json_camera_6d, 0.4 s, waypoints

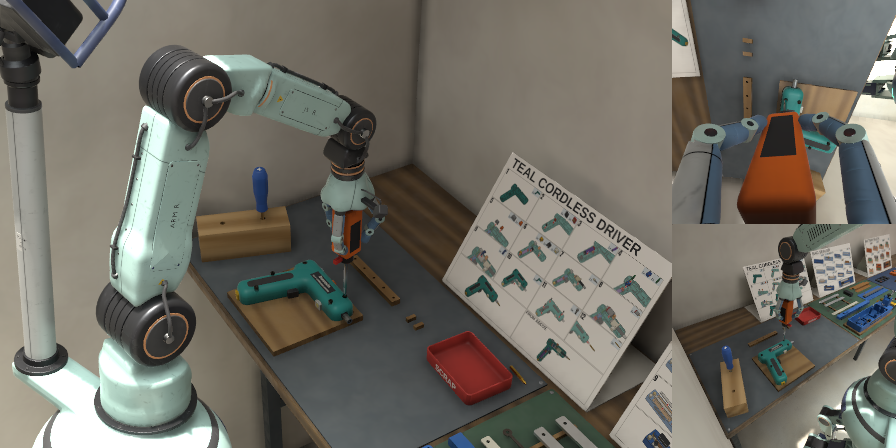R 22 26 1768, 1 78 62, -99 10 -11, 43, tips 0 -30 146, 25 12 146, -26 14 145. Base. Camera 1263, 0 -80 -59
{"arm": {"position": [0.022, 0.026, 1.768], "rotation": [0.151, 0.612, -0.776, -0.989, 0.100, -0.113], "gripper": 0.043, "thumb": [0.000, -0.030, 0.146], "index": [0.025, 0.012, 0.146], "middle": [-0.026, 0.014, 0.145]}, "base": [0.000, 0.000, 0.000]}

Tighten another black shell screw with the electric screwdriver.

{"arm": {"position": [0.022, 0.029, 1.770], "rotation": [0.150, 0.612, -0.777, -0.989, 0.098, -0.113], "gripper": 0.028, "thumb": [0.000, -0.001, 0.132], "index": [-0.004, -0.007, 0.128], "middle": [0.003, -0.008, 0.127]}, "base": [0.000, 0.000, 0.001]}
